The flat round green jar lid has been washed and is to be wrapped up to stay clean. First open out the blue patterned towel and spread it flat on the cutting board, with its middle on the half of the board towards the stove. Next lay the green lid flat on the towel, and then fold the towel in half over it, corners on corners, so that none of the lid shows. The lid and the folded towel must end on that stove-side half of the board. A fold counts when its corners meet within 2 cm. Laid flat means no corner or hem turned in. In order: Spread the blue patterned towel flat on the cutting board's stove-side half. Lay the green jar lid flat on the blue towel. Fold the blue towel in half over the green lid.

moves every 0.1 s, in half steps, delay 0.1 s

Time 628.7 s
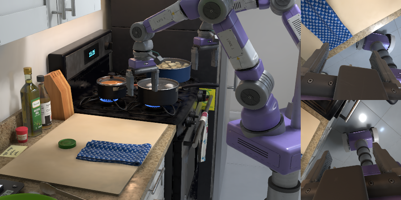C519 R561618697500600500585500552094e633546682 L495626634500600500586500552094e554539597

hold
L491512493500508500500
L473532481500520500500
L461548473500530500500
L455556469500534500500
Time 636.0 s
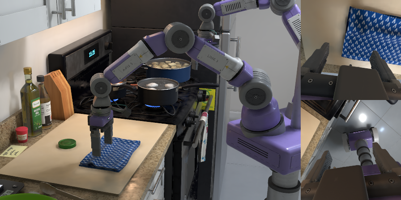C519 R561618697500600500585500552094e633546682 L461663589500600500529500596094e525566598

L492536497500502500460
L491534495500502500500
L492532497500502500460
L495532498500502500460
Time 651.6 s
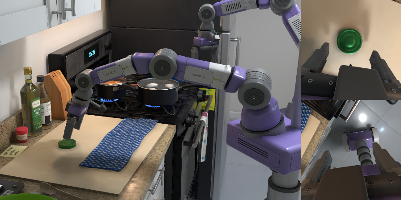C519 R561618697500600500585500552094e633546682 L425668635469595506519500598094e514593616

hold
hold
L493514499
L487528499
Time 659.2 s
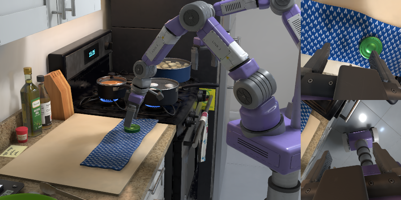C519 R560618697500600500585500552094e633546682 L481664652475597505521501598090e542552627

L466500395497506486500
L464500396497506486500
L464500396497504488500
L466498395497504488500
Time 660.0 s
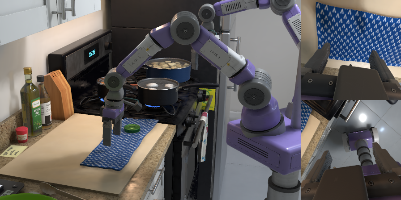C519 R561618697500600500585500552094e633546682 L466663607493600502529500596090e530558602

L471500412498504490500
L479500431499504492500
L489500461
L496500489
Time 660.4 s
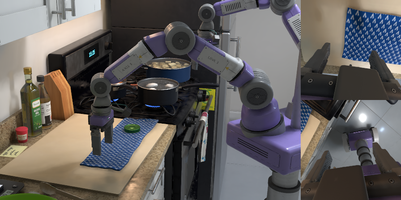C519 R561618697500600500585500552094e633546682 L461663590500600501532499595090e525566595

L498498501498500501500
hold
L500502500500500500460
L499514498500498500460
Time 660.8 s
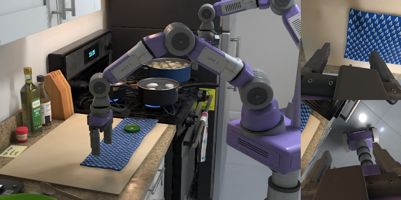C519 R561618697500600500585500552094e633546682 L460663590500600500532500595090e525566595

L498526501500498500460
L498532501500498500500
L498532501500498500500
L497532499500498500460
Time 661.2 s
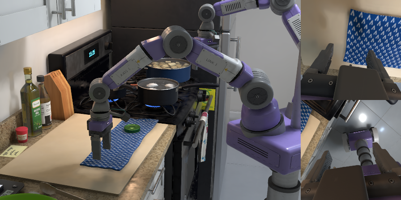C519 R561618697500600500585500552094e633546682 L460668590500600500530500595068e523569595

L497532499500498500460
L498528501
L498526501500498500500
L498522501
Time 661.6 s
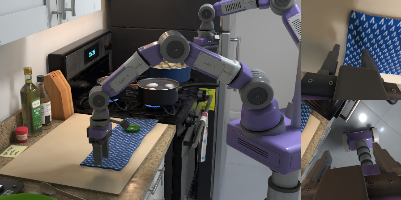C519 R561618697500600500585500552094e633546682 L459675589500600500529500596044e521573595

L500520500
L500518500
L500516500
L500510500
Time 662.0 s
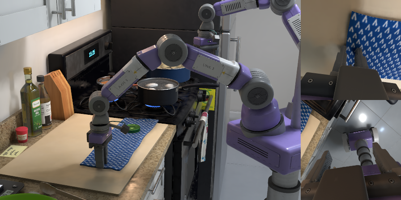C519 R561618697500600500585500552094e633546682 L459679589501600500529500596021e519576595

hold
hold
hold
L500504500500500500490
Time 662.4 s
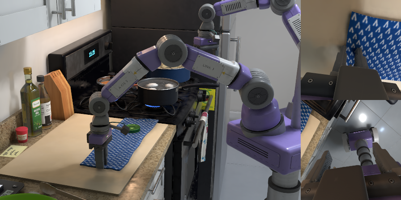C519 R561618697500600500585500552094e633546682 L459679589500600500529500596021e519576595

L500504500500500500490
L500504500500500500490
hold
hold
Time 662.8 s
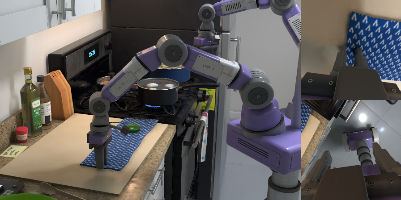C519 R561618697500600500585500552094e633546682 L459679590500600500529500596015e519576595

L502504499500500500494
L502504499500500500494
hold
hold
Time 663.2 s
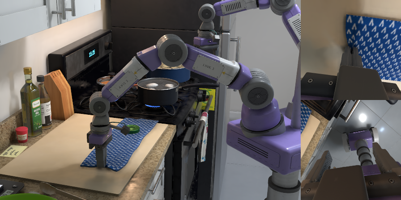C519 R561618697500600500585500552094e633546682 L459679590500600500529500596004e519576595

hold
hold
hold
hold
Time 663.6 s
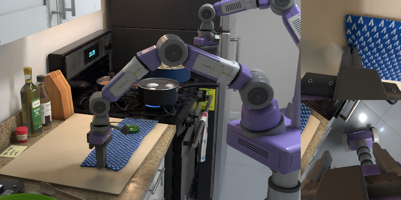C519 R561618697500600500585500552094e633546682 L459679590499600500528500596004e519576595

hold
hold
hold
hold
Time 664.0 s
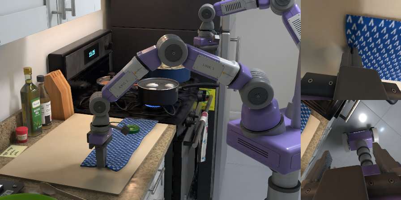C519 R561618697500600500585500552094e633546682 L459679590499600500528500596004e519576595

hold
hold
hold
hold
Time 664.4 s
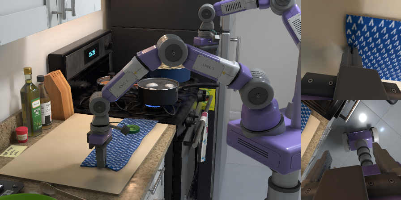C519 R561618697500600500585500552094e633546682 L459679590499600500528500596004e519576595

hold
hold
hold
hold
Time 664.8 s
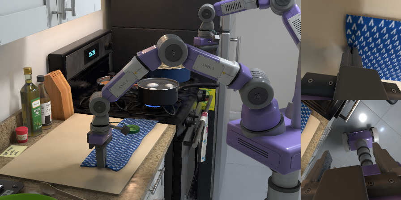C519 R561618697500600500585500552094e633546682 L459679590499600500528500596004e519576595

hold
hold
hold
hold
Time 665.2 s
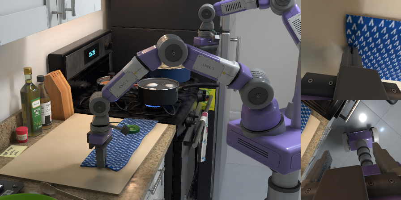C519 R561618697500600500585500552094e633546682 L459679590499600500528500596004e519576595

hold
hold
hold
hold
